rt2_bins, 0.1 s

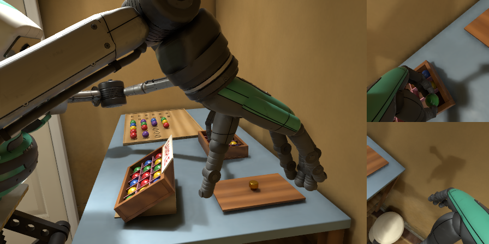R 519 -377 216, 0 0 -100, 100 0 0, 96, tips 15 -12 123, 21 106 124, 4 106 125, -13 107 122, -28 104 102. L 666 157 74, -22 2 -98, -97 9 22, 21, tips 15 -27 124, 23 -63 126, 6 -64 126, -10 -42 58, -21 -41 53. Base. Camera 379 -637 377, 21 94 -28, 97 -23 -5

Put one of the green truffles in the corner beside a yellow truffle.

0 128 128 128 128 128 128 0 128 128 128 128 128 128 128 128 128 128 128 128 128 128 128 129 128 124 128 128 129 237 128 128 128 128 128 128 128 128 128 128 128 128 128 128 128 128 128 128
